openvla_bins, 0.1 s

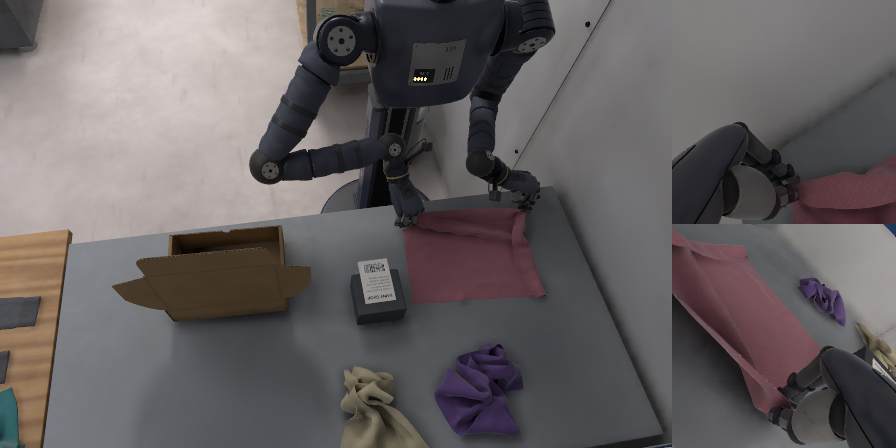R 202 -12 1339, 1 57 82, 45 73 -51, 0, tips 17 42 124, 22 52 126, 7 47 125, -13 47 122, -27 49 109. L 536 -47 1369, 31 61 73, -95 18 26, 0, tips 16 -41 125, 23 -52 126, 4 -49 124, -12 -47 122, -27 -49 109. Base. Camera 1196, 3 -49 -87

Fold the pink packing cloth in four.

128 127 132 126 131 131 0 128 128 128 128 128 128 128 128 128 128 128 128 128 128 128 128 127 132 128 128 128 0 128 128 128 128 128 128 128 128 128 128 128 128 128 128 128 128 128 128
